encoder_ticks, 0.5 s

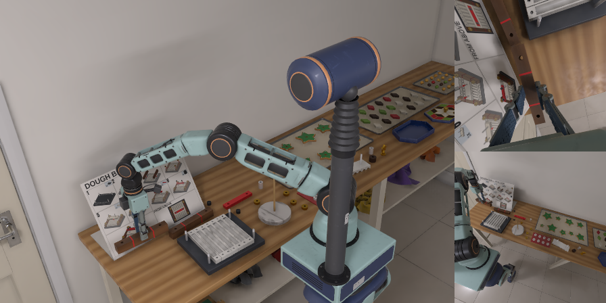R joints -33 62 4 54 -4 64 -48, 579 381 103, 1 1 -100, -100 9 -1, 27. Torso joints 447. Base. Camera -659 923 1210, 68 -52 -52, -64 -77 -6
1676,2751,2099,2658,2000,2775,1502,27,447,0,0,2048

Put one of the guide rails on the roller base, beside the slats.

1620,2533,1977,3029,2114,2625,1938,14,448,0,0,2048
